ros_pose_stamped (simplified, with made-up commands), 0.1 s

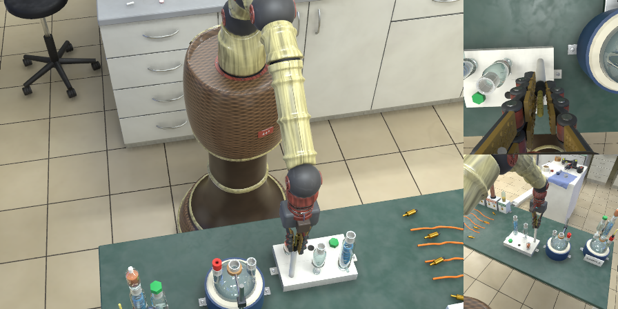R 696 -204 194, -1 0 -100, -30 -95 0, 11. Camera 1405 -765 1568, -59 31 -75, 48 88 -1
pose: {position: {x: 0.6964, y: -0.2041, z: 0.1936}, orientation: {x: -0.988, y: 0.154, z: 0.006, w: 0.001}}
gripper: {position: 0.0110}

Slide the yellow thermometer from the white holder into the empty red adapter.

pose: {position: {x: 0.6965, y: -0.2037, z: 0.2044}, orientation: {x: -0.988, y: 0.154, z: 0.006, w: 0.001}}
gripper: {position: 0.0005}
